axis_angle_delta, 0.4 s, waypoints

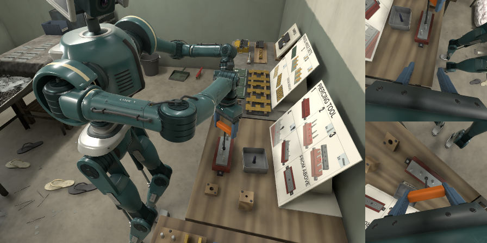R 451 36 968, 1 -2 -100, -77 63 -2, 79. L 419 261 966, 1 -57 -82, -100 0 -1, 58. Base. Camera 498 -650 1548, -23 75 -62, 97 25 -6

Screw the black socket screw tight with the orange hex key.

right position: 0.0 0.0 -0.1; rotation: 0.01 -0.01 -1.00 38.3; gripper: 6.5
left position: 0.0 0.0 0.0
